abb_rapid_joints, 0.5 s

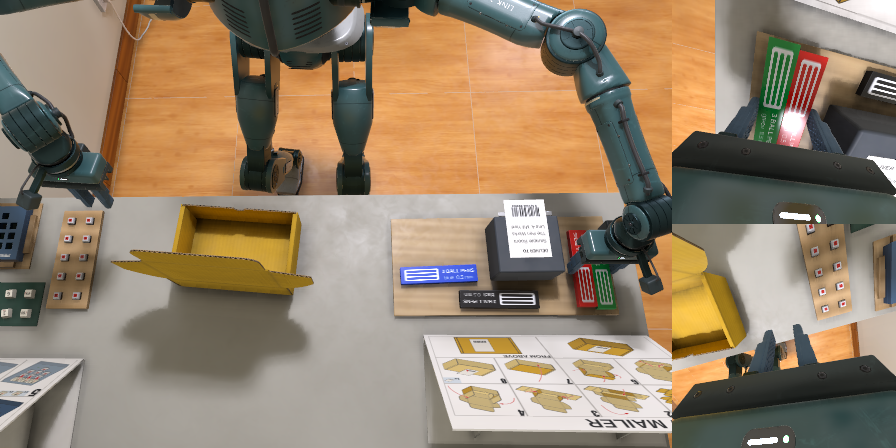R joints 115 64 -108 110 -85 83 -135, 457 -301 160, 17 0 -99, -1 -100 -1, 26. L joints 98 65 -119 47 110 -70 -18, 492 627 41, 13 0 -99, 7 -100 1, 65. Torso joints 324. Base. Camera 749 196 985, -31 -7 -95, -8 100 -4
T_ROB_R: MoveAbsJ [115.2,63.7,-108.4,109.8,-84.9,83.3,-134.6], vmax, fine, tool0;
T_ROB_R: g_MoveTo 26.3;
T_ROB_L: MoveAbsJ [98.0,65.1,-118.6,46.8,110.3,-69.8,-17.9], vmax, fine, tool0;
T_ROB_L: g_MoveTo 65.4;
Set_torso [323.5];
Set_base [0.0,0.0,0.0];

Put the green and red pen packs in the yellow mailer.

T_ROB_R: MoveAbsJ [115.3,63.6,-108.4,109.7,-84.9,83.3,-134.6], vmax, fine, tool0;
T_ROB_L: MoveAbsJ [117.1,70.3,-120.7,69.8,98.7,-80.4,12.0], vmax, fine, tool0;
T_ROB_L: g_MoveTo 25.5;
